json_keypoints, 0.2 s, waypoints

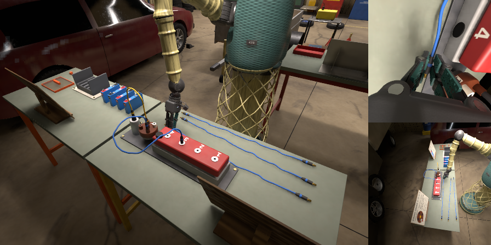R 678 -319 64, 31 -8 -95, 92 -22 32, 14. Camera 1478 141 815, -71 -33 -63, -40 92 -4
{"arm": {"points": [640.4, -309.6, 177.4, 662.1, -315.3, 58.3, 693.0, -322.7, 69.0]}}

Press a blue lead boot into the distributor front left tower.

{"arm": {"points": [636.5, -311.6, 184.1, 667.5, -316.2, 67.9, 686.0, -321.4, 74.8]}}
